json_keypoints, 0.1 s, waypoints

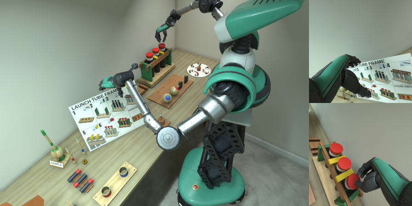R 568 -512 283, 3 1 -100, 97 26 3, 14, tips 15 31 124, 21 59 126, 4 60 125, -13 56 122, -27 61 109. L 582 197 352, 19 -15 -97, -96 19 -21, 93, tips 15 7 124, 21 -100 125, 4 -101 125, -12 -101 122, -28 -101 104. Base. Camera 34 875 1057, 30 -65 -70, -93 -36 -6
{"right": {"points": [564.4, -512.4, 402.8, 551.6, -516.2, 282.4, 584.0, -507.5, 283.3], "thumb": [15.0, 31.0, 124.5], "index": [21.2, 59.5, 125.8], "middle": [4.1, 59.8, 125.5], "ring": [-12.6, 55.7, 121.9], "little": [-27.3, 60.9, 109.5]}, "left": {"points": [559.7, 214.8, 468.4, 528.1, 207.5, 339.9, 635.9, 185.6, 364.0], "thumb": [14.8, 7.1, 124.3], "index": [21.2, -100.3, 125.2], "middle": [3.8, -100.9, 125.4], "ring": [-12.4, -101.3, 121.6], "little": [-27.6, -100.6, 104.3]}, "base": [0.0, 0.0, 0.000]}

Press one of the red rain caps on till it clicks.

{"right": {"points": [566.8, -514.0, 401.5, 555.5, -517.0, 281.4, 578.7, -511.2, 281.5], "thumb": [15.0, 36.0, 124.5], "index": [21.2, 52.5, 125.8], "middle": [4.1, 54.8, 125.5], "ring": [-12.5, 51.5, 121.8], "little": [-27.3, 54.9, 109.5]}, "left": {"points": [560.7, 214.6, 468.7, 527.9, 208.2, 340.2, 636.6, 186.0, 363.7], "thumb": [14.8, 7.0, 124.3], "index": [21.2, -101.1, 125.1], "middle": [3.9, -101.4, 125.4], "ring": [-12.4, -101.5, 121.6], "little": [-27.5, -100.8, 104.5]}}
